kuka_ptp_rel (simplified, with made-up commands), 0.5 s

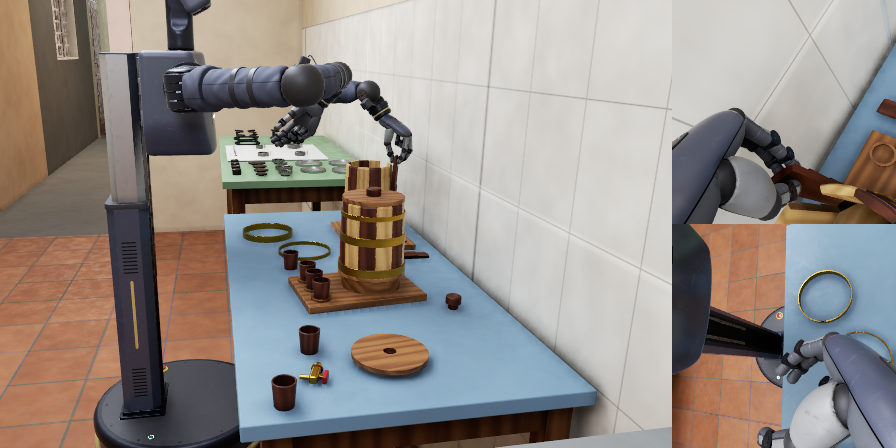R joints 95 45 -90 113 134 -95 16, 295 -145 352, -79 -35 -50, 5 78 -63, 54, tips 15 12 124, 24 81 125, 7 81 125, -10 40 66, -21 39 59. L joints 84 17 -84 69 68 -60 26, 680 16 251, -2 1 -100, -88 48 3, 5, tips 15 -36 124, 23 -56 126, 6 -56 126, -10 -43 56, -22 -42 51. Torso joints 732. Base. Camera 117 -1744 559, 20 94 -27, 98 -20 2

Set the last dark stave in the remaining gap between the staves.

R: PTP_REL {A1 5.11, A2 -2.92, A3 -9.18, A4 -5.63, A5 -7.77, A6 -2.14, A7 21.48}
R: GRIP(53.4)
L: PTP_REL {A1 -0.04, A2 -0.02, A3 -0.01, A4 -0.07, A5 0.00, A6 0.05, A7 -0.04}
L: GRIP(0.0)
